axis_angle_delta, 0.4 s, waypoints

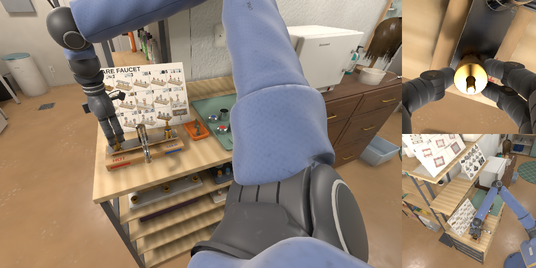R 662 -325 110, 0 0 -100, -96 27 0, 30, tips 0 -27 176, 15 26 178, -15 26 178. Base. Head -56 37. Camera 103 -78 521, 44 -66 -61, -83 -56 0

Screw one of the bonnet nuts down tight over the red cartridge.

position: 0.0 -0.3 -0.2; rotation: 0.00 0.00 -1.00 44.7; gripper: 1.6; thumb: 0.0 1.5 -0.5; index: 0.0 -1.2 -0.4; middle: 0.0 -1.1 -0.3
base: 0.0 0.0 0.0
